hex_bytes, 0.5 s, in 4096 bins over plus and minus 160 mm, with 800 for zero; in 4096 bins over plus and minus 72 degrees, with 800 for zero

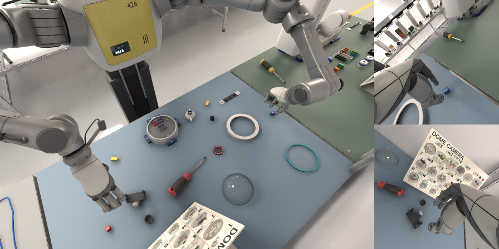R -239 562 172, 1 100 0, 59 0 -81, 47, tips 13 19 134, 25 82 136, 7 83 135, -12 83 131. L 360 654 551, 0 100 0, 31 0 -95, 14, tips 15 -29 134, 16 -72 135, 7 -47 80, -11 -43 71. Base. Camera 705, -3 81 59, 100 4 0

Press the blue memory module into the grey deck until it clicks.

8057FF7FE8008008008B080080080080080080080080080080080080085B7E294B8047FD810DCC800800800800800800800800800800800800800800800
